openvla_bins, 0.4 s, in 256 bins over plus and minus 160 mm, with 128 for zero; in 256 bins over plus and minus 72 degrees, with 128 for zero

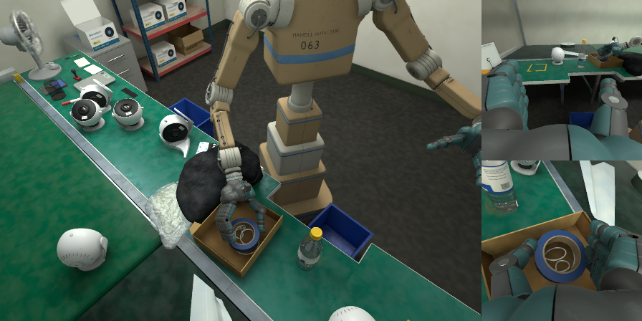R 15 249 966, 20 97 -12, -91 14 -38, 102, tips 0 -64 181, 43 64 184, 14 64 184, -14 64 184, -43 64 184. L 775 -2 958, -72 58 -38, -69 -54 49, 156, tips 0 97 180, 43 -93 183, 14 -93 183, -14 -93 183, -43 -93 183. Camera 966, -4 -66 -75

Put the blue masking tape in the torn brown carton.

128 136 137 128 128 128 143 128 123 128 128 130 128 128 130 128 128 130 128 128 131 128 128 128 128 128 128 128 255 128 128 128 128 128 128 128 128 128 128 128 128 128 128 128
